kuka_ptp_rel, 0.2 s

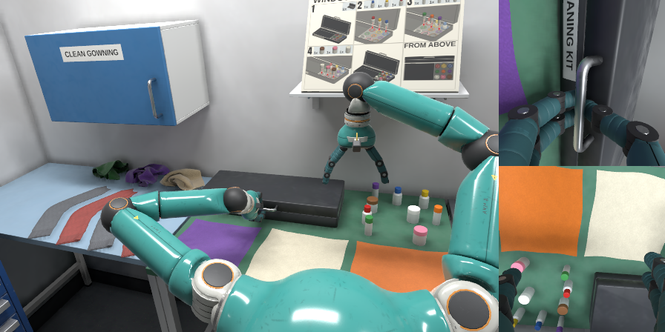R joints 165 54 -82 84 130 -110 -17, 436 -60 259, 0 0 -100, 0 100 0, 126, tips 0 -75 146, 12 74 147, -12 74 147. L joints 131 97 -89 135 -128 58 76, 583 230 61, 79 -12 -59, 59 -8 80, 0, tips 0 6 144, 12 -6 145, -12 -7 146. Torso joints 263. Base. Camera -435 1 698, 88 22 -42, 21 -98 -8

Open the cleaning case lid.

L: PTP_REL {A1 0.14, A2 0.02, A3 0.11, A4 -0.13, A5 0.32, A6 0.03, A7 -0.24}
